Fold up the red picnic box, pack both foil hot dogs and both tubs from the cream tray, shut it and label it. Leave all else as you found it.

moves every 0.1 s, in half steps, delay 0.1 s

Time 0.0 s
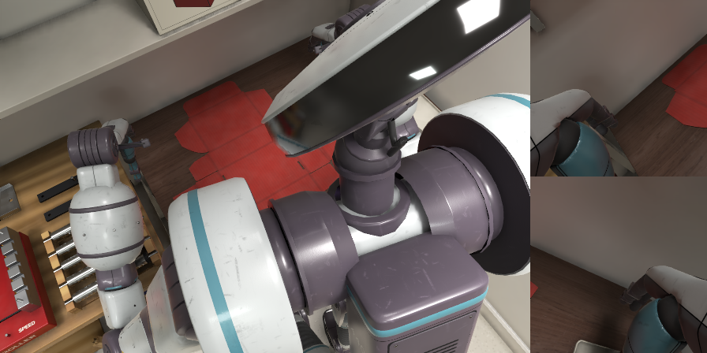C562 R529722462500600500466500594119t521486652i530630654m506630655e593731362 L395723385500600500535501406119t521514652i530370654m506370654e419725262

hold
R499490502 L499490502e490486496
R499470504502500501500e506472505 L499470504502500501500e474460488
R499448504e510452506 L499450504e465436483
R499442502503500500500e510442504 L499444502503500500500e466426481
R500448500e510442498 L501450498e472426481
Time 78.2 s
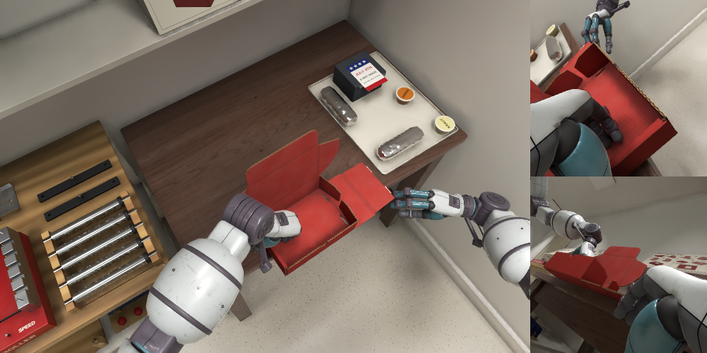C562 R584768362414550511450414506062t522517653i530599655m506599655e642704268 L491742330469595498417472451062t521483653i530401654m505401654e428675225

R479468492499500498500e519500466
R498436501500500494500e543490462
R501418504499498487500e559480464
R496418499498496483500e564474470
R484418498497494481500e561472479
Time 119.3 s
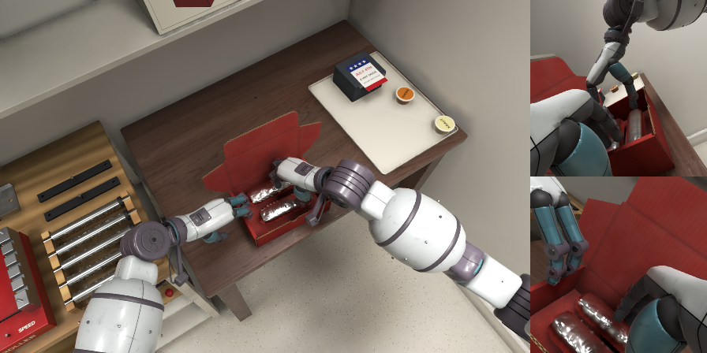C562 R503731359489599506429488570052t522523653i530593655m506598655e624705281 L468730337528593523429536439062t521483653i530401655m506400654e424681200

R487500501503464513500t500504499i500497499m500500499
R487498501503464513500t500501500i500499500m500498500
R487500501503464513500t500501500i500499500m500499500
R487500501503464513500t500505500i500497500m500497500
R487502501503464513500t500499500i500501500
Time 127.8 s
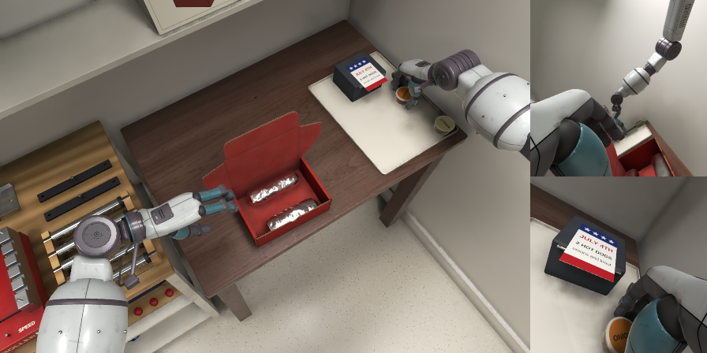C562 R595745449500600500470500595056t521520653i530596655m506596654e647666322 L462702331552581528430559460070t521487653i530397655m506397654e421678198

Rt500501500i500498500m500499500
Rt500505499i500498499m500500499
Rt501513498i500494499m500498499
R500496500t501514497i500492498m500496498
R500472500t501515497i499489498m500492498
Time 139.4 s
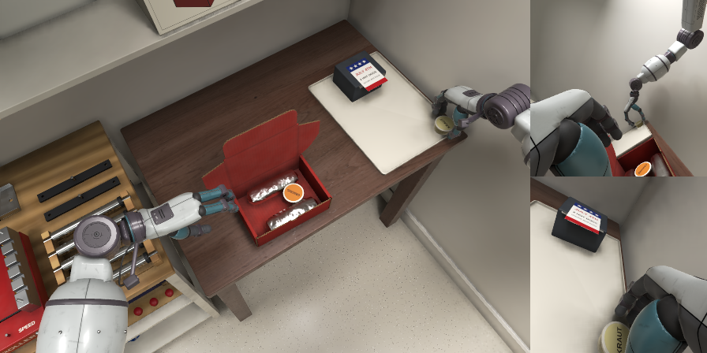C562 R619742421499600502479498598069t521513653i530603654m506603654e676669292 L462702330552581528430559460070t521487653i530397655m506397654e421679198

hold
hold
R500500500t500502500i500498500m500498500
Rt500506500i500494500m500495500
Rt500509500i500491500m500492500
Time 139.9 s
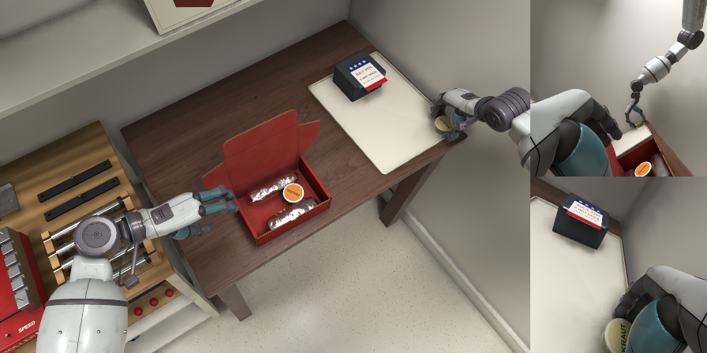C562 R619744421499600503479497598067t521514653i530602654m506602654e675671292 L462702330552581528430559460070t521487653i530397655m506397654e421679198

Rt500511500i500490500m500490500
Rt500510500i500490500m500489500
Rt500501500i500499500m500500499
Rt500507499i500497500m500500499
Rt501514498i499494499m500498499
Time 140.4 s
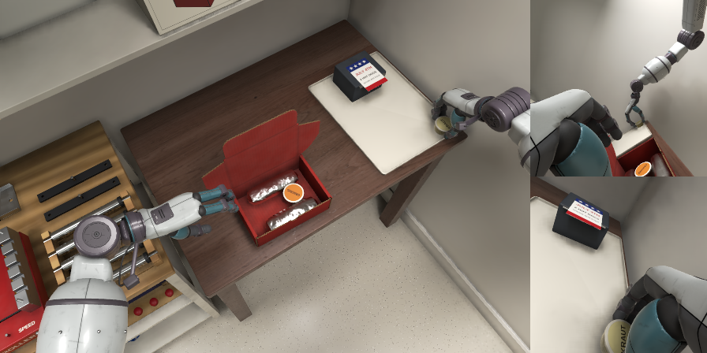C562 R619744421499600503479497598051t521522653i530592655m506594654e674671292 L462702331552581528430559460070t521487653i530397655m506397654e421679198

R500496500t501514497i499492498m500495499
R500472500t501516497i500489498m500491498
R499444502
R500432500m501492499
R501432498
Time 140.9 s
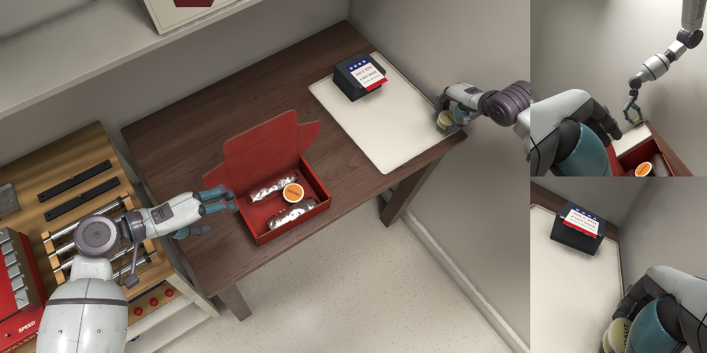C562 R619736421499600503479497598044t522526653i530588654m505592654e676669292 L462702331552581528430559460070t521487653i530397655m506397654e421678198

R495422497
R486416492
R459434476500496500500
R434460462500492500500
R419480454498480499500
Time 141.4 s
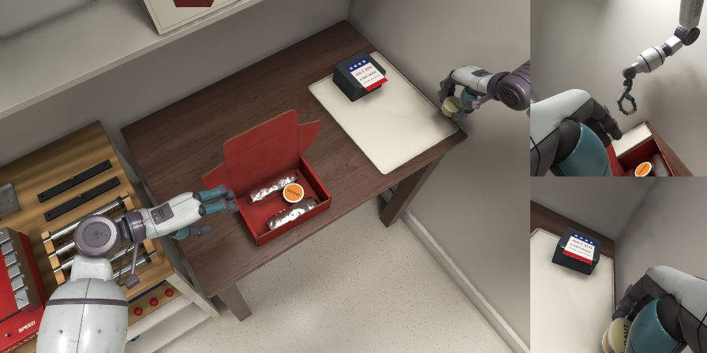C562 R613718417499600503477497597044t522526653i531588654m506592655e682661293 L462702331552581528430559460070t521487653i530397655m506397654e421679198

R415490452498470499500
R415494452499464502500
R415496452499462502500
R415496452499462502500
R415496452499462502500
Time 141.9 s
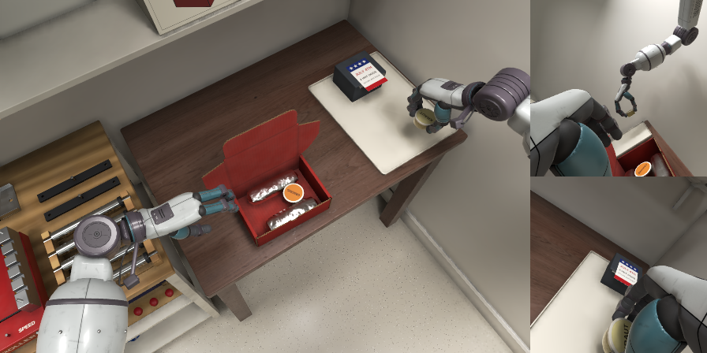C562 R591716404499600503450497587044t522526653i531588654m506592655e682660295 L462702331552581528430559460070t521487653i530397655m506397654e421679198

R415496452499462502500
R415494452499462502500
R415496452499462502500
R415496452499462502500
R415498452499462502500
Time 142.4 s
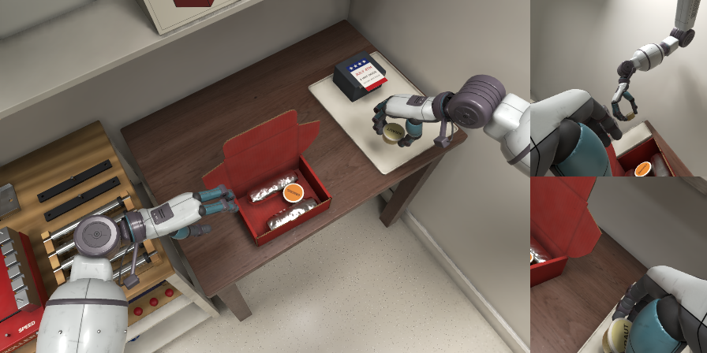C562 R569715391498600503424497565044t522526653i531588654m506592655e678660300 L462702331552581528430559460070t521487653i530397655m506397654e421679198

R415498454499462502500
R413500454498462501500
R412502456498464501500
R412504458499464502500
R412504458499462502500e437536525
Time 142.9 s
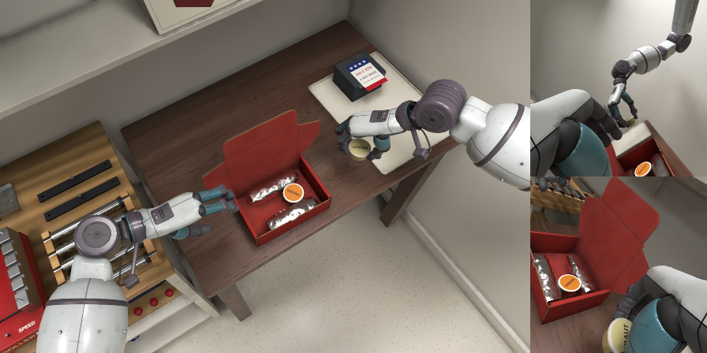C562 R546715379497600501407497536044t522526653i531588654m506592655e667665307 L462702331552581528430559460070t521487653i530397655m506397654e421679198

R413506460499462502500
R413508460499464502500
R411506460499464502500
R412506458499464502500
R412508458499464502500
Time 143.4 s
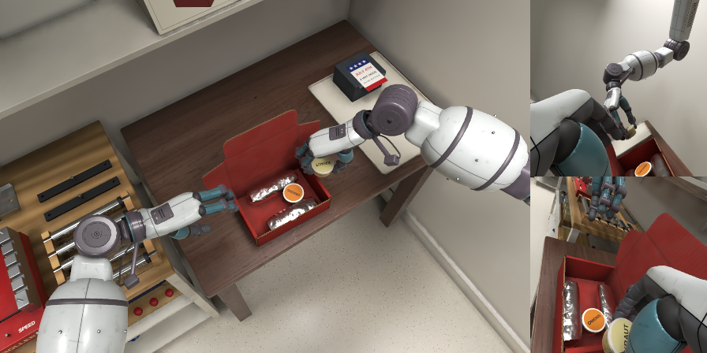C562 R523717368496600500400496502044t522526653i531588654m506592655e650673314 L462702331552581528430559460070t521487653i530397655m506397654e421679198

R411508460500462500500
R411506460500462500500
R413506460499464502500
R414508458499464502500
R420506460500466500500
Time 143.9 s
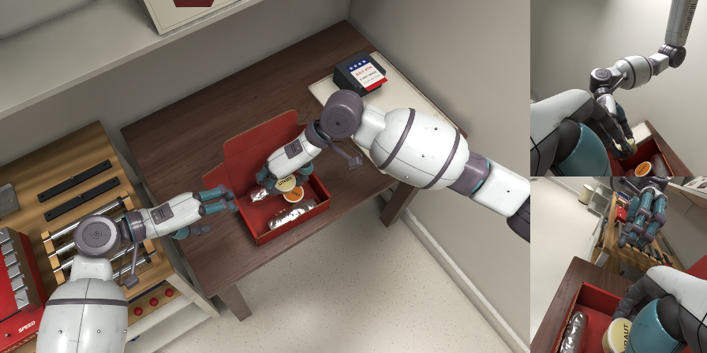C562 R499719357495600498405495468044t522526653i531588654m506592655e627678321 L462702331552581528430559460070t521487653i530397655m506397654e421679198

R448502476500478500500
R482500491
R500500500
hold
hold
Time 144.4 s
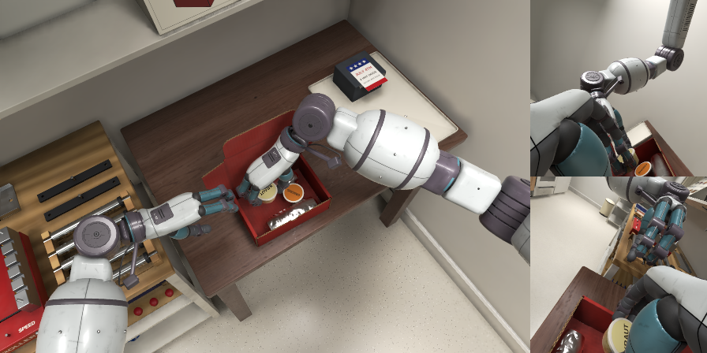C562 R490720353495600498410495456044t522526653i531588654m506592655e615679324 L462702331552581528430559460070t521487653i530397655m506397654e421679198

hold
R499530502
R500560506
R503570505
R501558504500498500500
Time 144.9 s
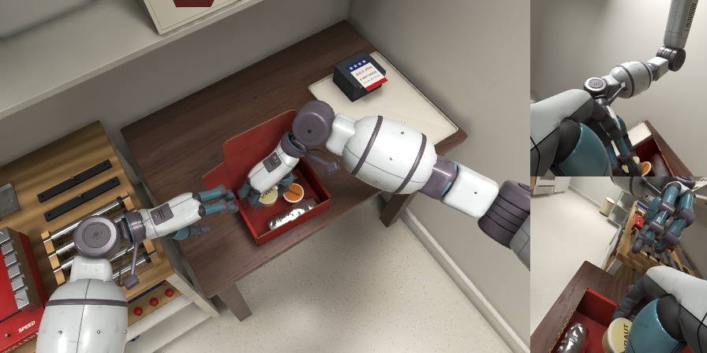C562 R490728353495600497410495456044t522526653i531588654m506592655e615681322 L462703330552581528430559460070t521487653i530397655m506397654e421679198

R501548502
R500542500
R499532502
R499528502502500501500 L500496500501502502500t500499500
R502528501 L501476502506510510500i500501500m500501500
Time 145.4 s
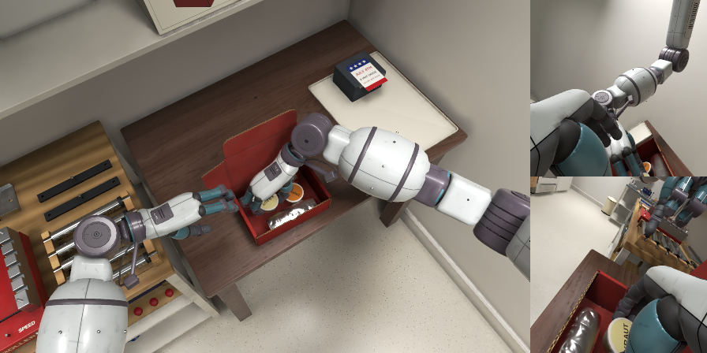C562 R490739354495600497411495455044t522526653i531588654m506592655e613684319 L462702330552581528430559460070t521487653i530397655m506397654e421679198

R500528500t500511498i499494499m500495498 L500454508509520519500
R499518502t500504500i500498500m500498500 L497444520512524524500t500496500i500502500
R499504502t500499500i500501500m500501500 L496450530512524524500t500499500i500501500m500501500
R500486500 L495456536513526522500t500497500i500502500
R500466500t500499500i500501500m500501500 L495456540513526522500t500493500i500505500m500503500
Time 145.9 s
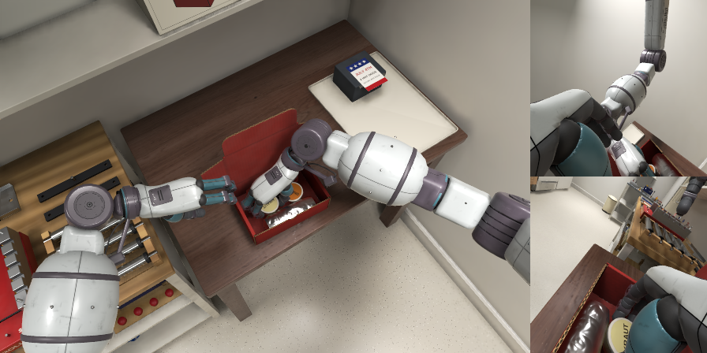C562 R491743354495600498411495455047t522524653i531590654m506593655e612685318 L461691335542586528415548480066t521485653i530398655m506398654e417672207

R500448500m500501500 L494460544512524524500t500499500i500501500m500501500
R504438501500498500500t500498500i500503500m500503500 L494464546514524524500i500500499m500501500e493452571
R522424512503488505500t500494500i500506500m500506500 L495474548514524524500i500499500m500501500
R539416523505478512500t499498500i500502500m500500499 L497486551512524524500t500501500i500501500
R550416528507472514500t499497500i500504500m500501500 L502512546512524526500i500501500m500501500
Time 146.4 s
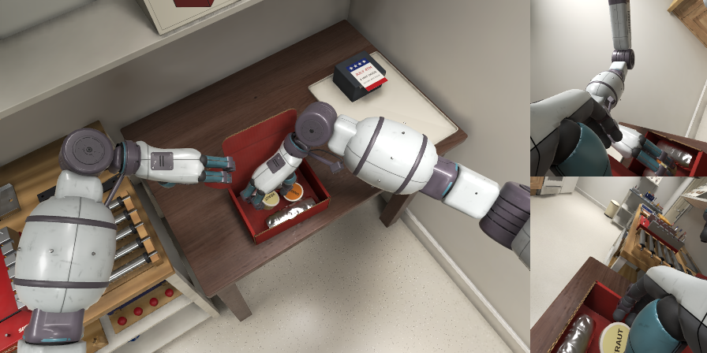C562 R493727356493600500413494450056t522520653i531594654m506598655e615681321 L459682347530590531405529506063t521483653i530400655m506400654e416661226

R552416529507470514500i499503500 L506528539512524524500
R552414529505470512500t500498500 L504522522508514515500
R550414530505470512500 L500508506
R551416534507470512500i500501500 L498500499
R553422541507470512500
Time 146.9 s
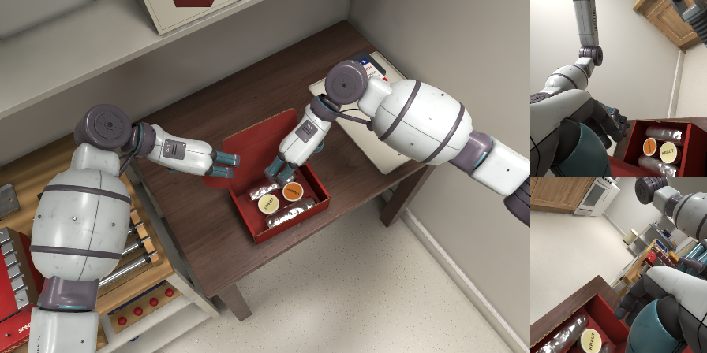C562 R506704363480598502431487429059t521518653i530597654m506598655e625672327 L459687354522591534403516520062t521483653i530401654m506401654e419657236

R554428554507470514500
R556438563505470514500t500499500i500501500m500501499
R554444570505470512500
R549454573507470512500m500501500
R523486570509470513500
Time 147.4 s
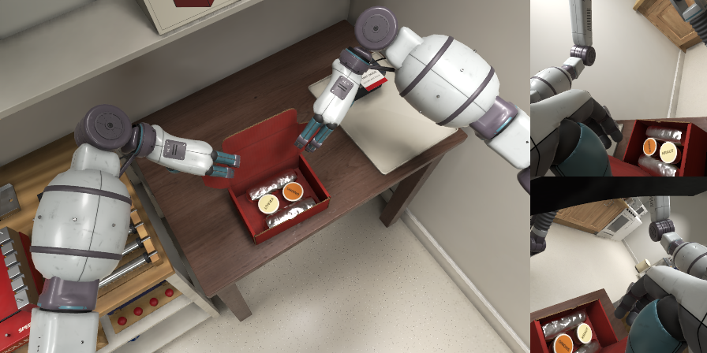C562 R520687379466594501455485412061t521518653i530598654m506599654e628663334 L459687354522591534403515520062t521483653i530401654m506401654e419657236

R497518559508472510500
R486524536505482505500
hold
hold
hold
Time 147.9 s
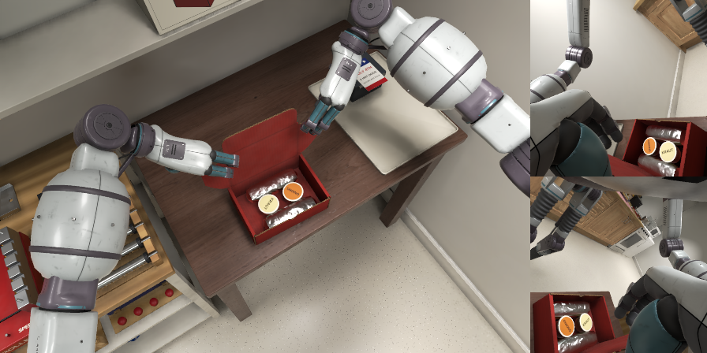C562 R520688389460591499471486405061t521517653i530598654m506599655e620659338 L459687354522591534403516520062t521483653i530401654m506401654e419657236

hold
hold
L498502501
R499502502 L498502501
hold
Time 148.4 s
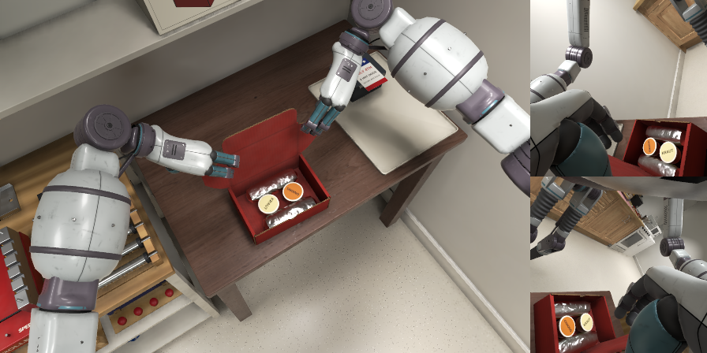C562 R520688389460592499470487405061t521517653i530598654m506599655e620659338 L459687354522591534403516520062t521483653i530401654m506401654e419657236

hold
hold
hold
R492520500500502500500 L504520509500502500500
R484540500 L509540521
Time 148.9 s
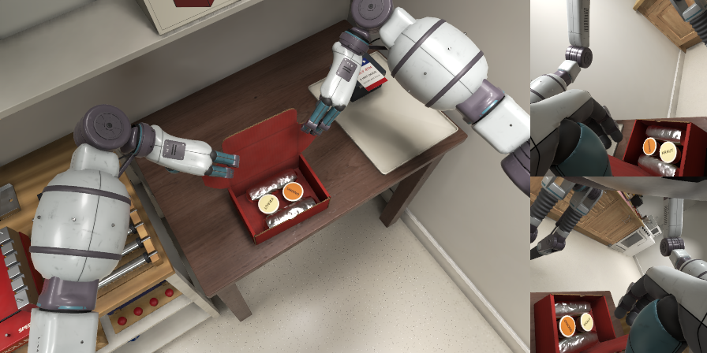C562 R520688389460592500470487405061t521517653i530598654m506599655e620659338 L459687354522591534403515520062t521483653i530401654m506401654e419657236

R480552499498502499500 L512550526498504499500
R481546501500504500500 L509546527
R483542502 L510544525500502500500
R484542498500506500500 L509544521
R490526497496516499500 L505528512496488499500
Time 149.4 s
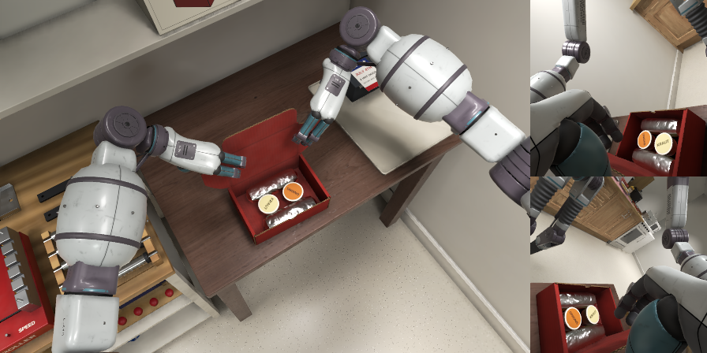C562 R515701389460592500468486406061t521517653i530598654m506599655e616663336 L462700361524592532404517523062t521483653i530401654m506401654e425660243

R498512499490528497500e522510487 L499510502493474496500e494510478
R504504499484532498500 L499504496490470489500e490516468
R505504497479530501500 L499504496491470481500
R503508497478528504500 L499510496491470479500
R502508499478530504500 L499508496491470481500
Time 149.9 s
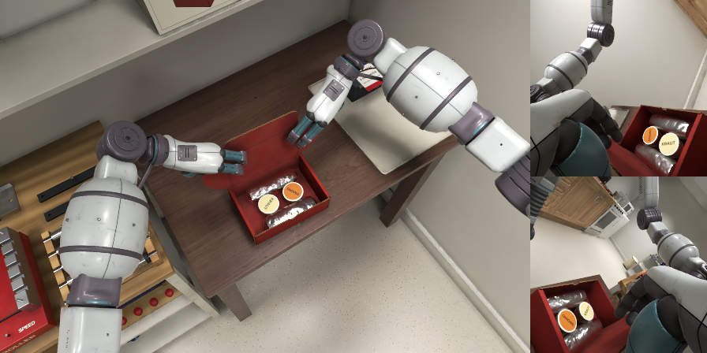C562 R515704388462592497446475419061t521517653i530598654m506599655e619667333 L462703361525592531404527499062t521483653i530401654m506401654e426664239

R505506495478530504500 L502504494493468481500
R506506491480530505500 L503506490493468480500
R507508488480530507500 L506508487494470478500m499502500
R507508488479530509500t502501501 L505508489496470478500t502499500
R505510489478530511500t503501501 L505510491498470477500t503499500m499504499
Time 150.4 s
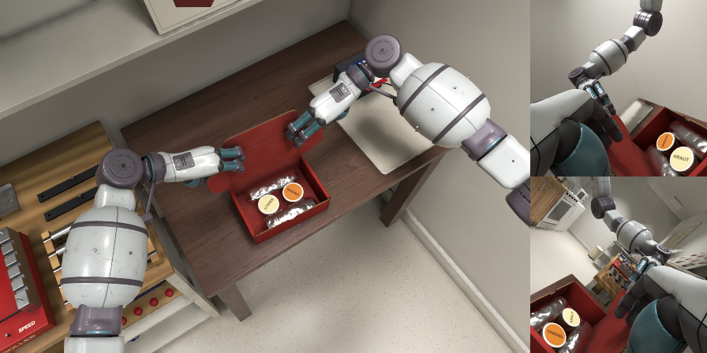C562 R516706386456589491429459443062t519517653i530598654m506599655e626673327 L463704359533589532414542471063t519484653i530401654m506399655e426672229

R503510488478530513500t504501501 L505510491498468475500t504499500
R502510486478530513500m500499500 L508510492498468475500m499504499e513538443
R502510484480530513500 L512510493500468475500t505499500m499504500e515536444
R498508483480530511500t504502500 L516508494500468477500e519538445
R495510480482530512500 L519510493500468477500e523542446
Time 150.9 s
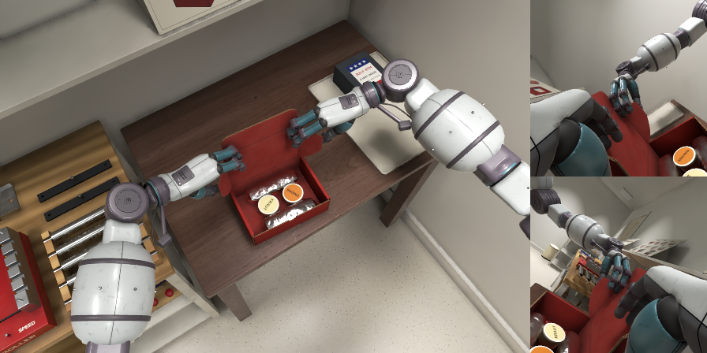C562 R516707383444582488422444473062t520517654i530598654m506599655e634681316 L466706358541581541436558450061t521483653i530401654m506402654e429681215

R491510479483528518500 L522510496504472476500t504499500m499501500
R491510481485526525500e511544435 L523510498511474474500m499500500
R487514480488520530500 L525514500517480474500
R483516479491514533500t503500499 L528516503523484475500m499499500
R475520479495508536500t502500499 L532518511527492476500t501499501m500498500
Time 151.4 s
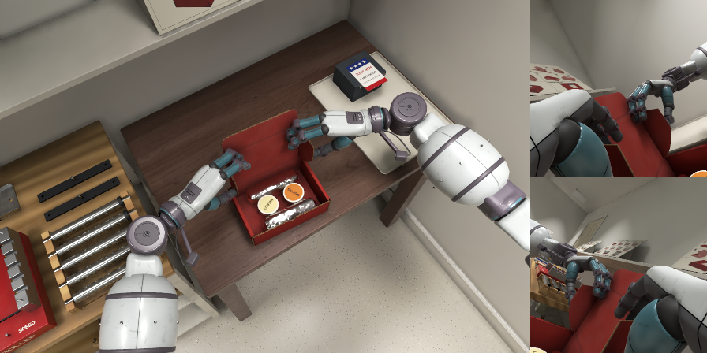C562 R513709378428569491431427498060t522518654i530599654m506598655e638691301 L471707357548567557462574444060t523483653i530401654m505404654e439693203

R474514483498504532500 L529514514526496480500
R501494496499500510500 L502494499510498494500m500498500
R535472509502500486500 L473472476490500508500t499500500m501499500
R556452515504498478500t500500501 L457452461484502514500e405450462
R558454509501498480500t499500501 L458452456484502512500
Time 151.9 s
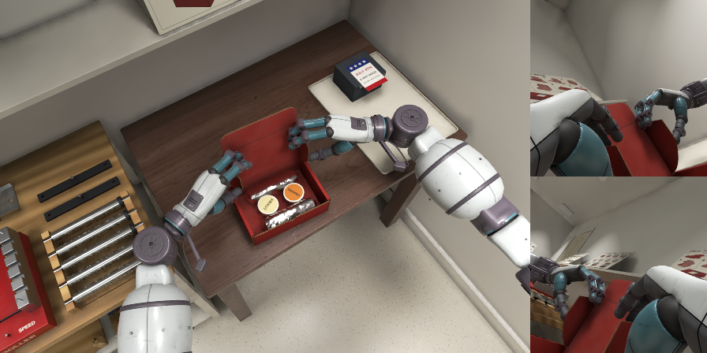C562 R514706378422562493438422501061t524517653i530599654m506598655e634697293 L471704356550560562468580449061t523483654i530401654m506401654e449700201

R557452511502496486500e565452530 L458452458487504509500t499500500
R554448508504496486500t498499500i500501500m500502500e559452526 L462444465490504506500t499502500i500498500m500498500
R543466478510496484500e564456507 L481440478494500500500
R529488439518494480500i500502500 L503438490497496495500
R512506418521492477500t500498500m500501500 L515438498498494493500t499503499i500497500m500497500
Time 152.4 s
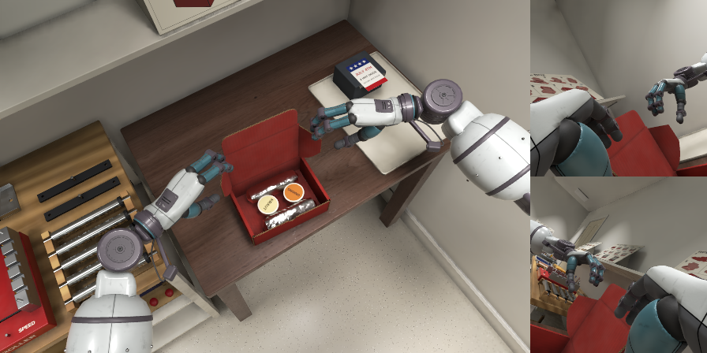C562 R528696376433574495427432494063t522516653i530599654m506600655e652684299 L463691347547568556464573442064t522484654i530400654m506400654e430688192

R495514420523494475500m500501500 L518442503496492491500t500502499i500498500m500499500
R473526433523494475500t500498500i500502500m500502500 L519454515496492491500t500504500i500496500m500496500
R453538444523492477500 L521466528498492491500t500501500i500499500m500499500
R442542455523492477500t500498500i500502500m500502500 L526476542498492491500t500504500i500496500m500496500
R438542461523494477500 L528486549498492491500t500501500i500499500m500499500e500496539
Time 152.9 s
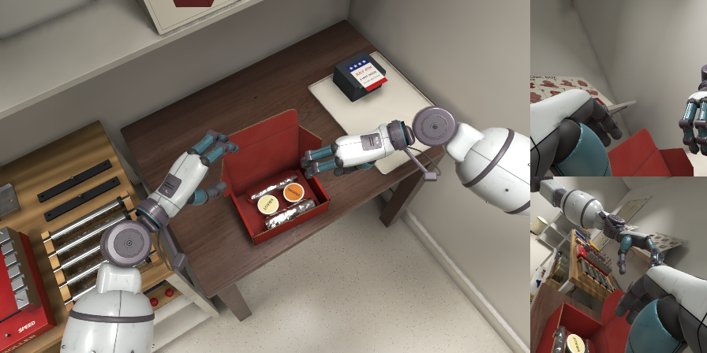C562 R523703358451587508414454477067t521514653i530602654m506602655e663677298 L469678351548566558474573437071t521488653i530396654m506396654e426684194

R436542460523494477500t500498500i500502500m500502500 L532492552498492493500t500504500i500496500m500496500e504496547
R436544460523494475500 L533496554498492493500t500501500i500499500m500499500e512500549
R436542462523494475500t500498500i500502500m500502500 L534496557498492491500t500504500i500496500m500496500
R434544460523494477500 L534500559498492491500t500501500i500499500m500499500
R434544460523492477500t500498500i500502500m500502500 L534500559498492493500t500504500i500496500m500496500
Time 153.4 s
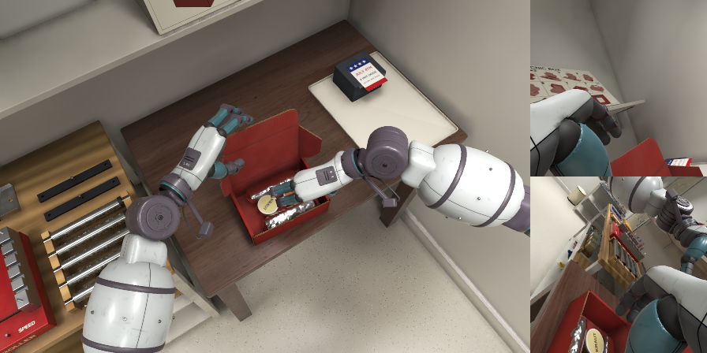C562 R507715348470592525408480465073t521512653i530604654m506604655e651680305 L477676365549564559484573434080t521492653i530392654m506392654e428684206

R441540464520494479500 L531498556498492493500t500505500i500496500m500495500
R463524478514496485500 L520496534499494496500i500496500
L508502510
hold
hold
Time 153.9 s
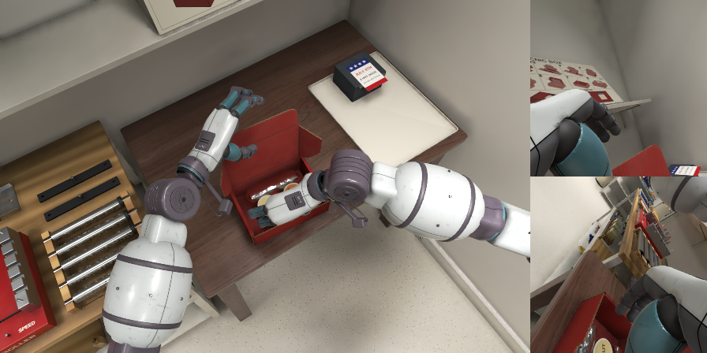C562 R497722343481591536408497460075t521510653i530606654m506606655e637687307 L482675375549563560490573432089t521497653i530387655m506387654e432684216

hold
hold
R495526503500502500500 L497526503498500499500
R491550504 L495552503494500498500
R494562498 L495566503495502497500
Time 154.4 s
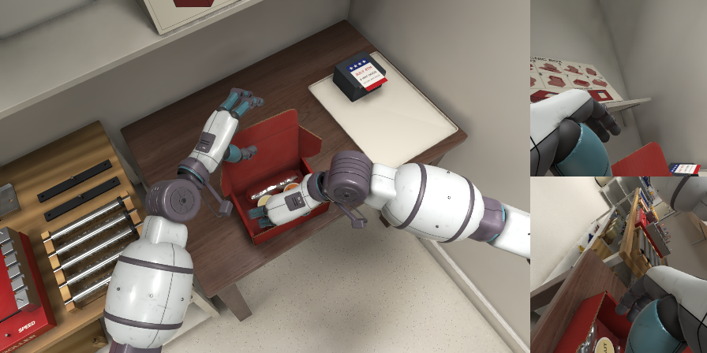C562 R497726343481591536408497460075t521510653i530606654m506606655e637687307 L482679375549563560490572432089t521497653i530387655m506387654e433685216

R497552497 L493556502t500497500i500502500m500502500
R500532494 L496536501505504503500t500496500m500501500
L498514501512508507500t500488500i500507500m500504500
L498502501520512511500t500497500i500503500
L498504501522514512500t500496500i500503500
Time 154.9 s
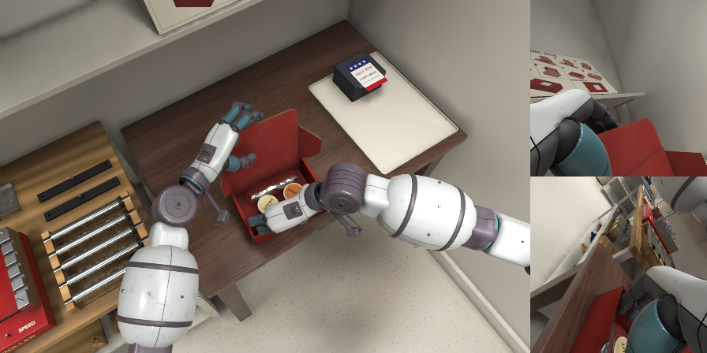C562 R496734342481591536408497460075t521510653i530606654m506606655e636690303 L481688375551562560485575436078t521489653i530392655m506390654e440691215

L500506500524514513500t501488500i500509500m500506500
L500502500527514515500t500501500i500501500m500502500
L503502495529512516500t500505500e537518510
R500502500 L506502491531510517500t498507500i500498500m500501500
L507506488533508517500t496507499i501497500m500499500
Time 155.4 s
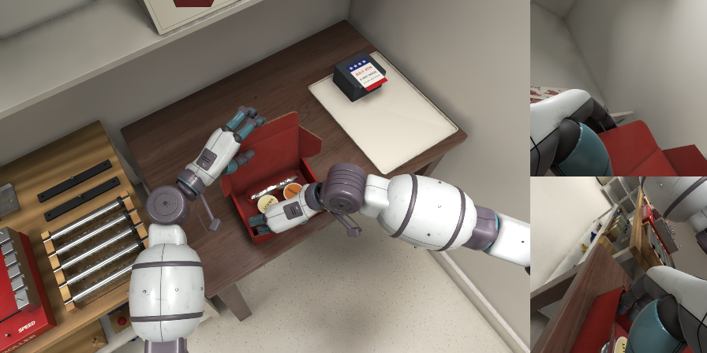C562 R496735342481591536408497460075t521510653i530606654m506606655e636690303 L481689375551553568468585458074t525488653i529394655m506393654e451697218

L509508488532508519500i501498500
L509510488530508520500t493507499i501497500m500498500
L511510489531508523500t491505500i501499500e520508501
L511514489531506525500t490506500i502499500m500499500
L509516490531504525500t489506499
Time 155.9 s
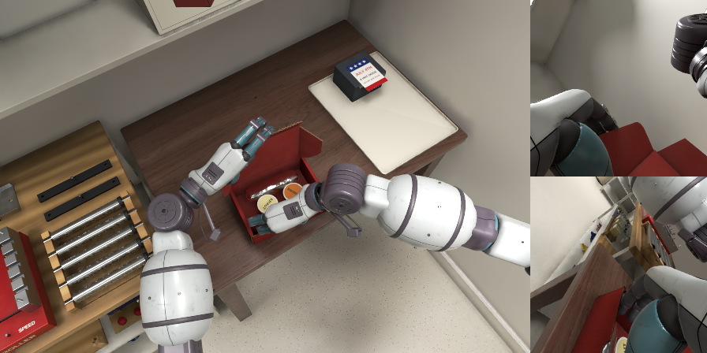C562 R496735342481591536408497461076t521510653i530606654m506606655e636690303 L484690371547541578451586484079t526491653i529390654m506392654e460701218

L509518490531504525500t489506499i502500500
R500500500500500500500 L509520490528504526500t489507499m500499500
Ri501500501 L509526490528508526500t490508499
R500500500 L505534491526510526500t492506499i502502500m500501500
L504546493515506523500t499502500i501503501
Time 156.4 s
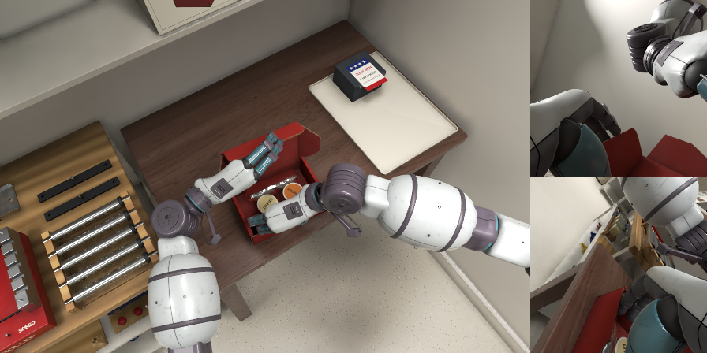C562 R496735342481591536408497461076t521510653i530607655m506606655e636690303 L486694368543529586434575508084t517494653i531389654m505391654e465703218

L505550495504502518500t504493500i499505500m501503500e491500494
L505538495t505492500m501504500
R500500500500500500500 L502514499t504493500i499504500
L502488499498500499500t502499500i500500501m501503500
Ri500499499 L504472493497500497500t501503500i500498500e480494489
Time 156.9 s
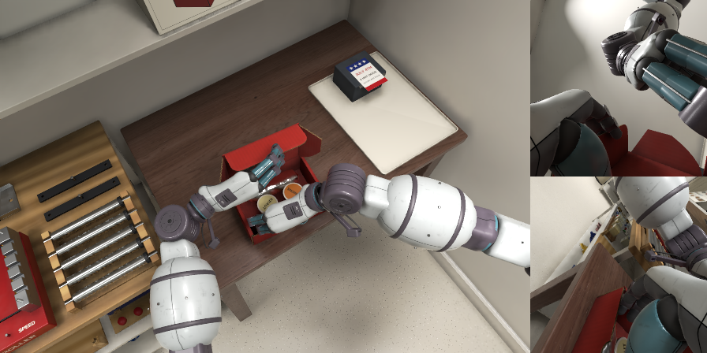C562 R496735342481591536408497461076t521510653i530607655m506606655e636690303 L487701367541529586428568512072t521486653i530396655m505391654e465704217

L505458481494500492500t500509500i500494500m500498500e476498475
R500500500 L506450469491498487500t500511500i500493499m500495500e481504462
L514448448484496481500t500510500i500494500
L517450438480496480500t500504500i500497500m500496500
L512468456485496486500m500499500
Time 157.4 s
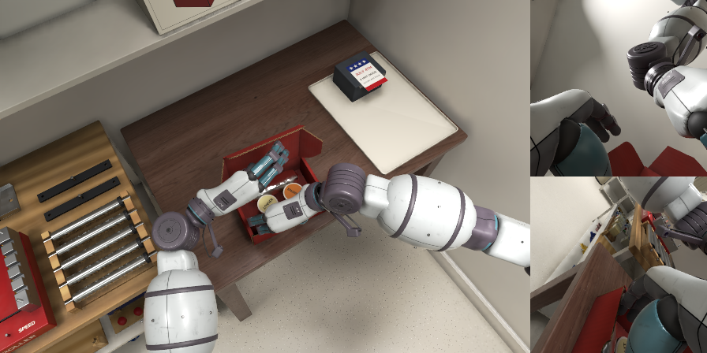C562 R496735342481591536408496461075t521510653i530606654m506606655e636690303 L489689358543532584436576504091t521498653i530387655m506387654e461705208

L507488483t500499500m500501500
L502500499
hold
R500496500 L498500499498500501500t500498500i500502500m500502500
R501470498500502500500e498500499 L487482486485498502500t500495500
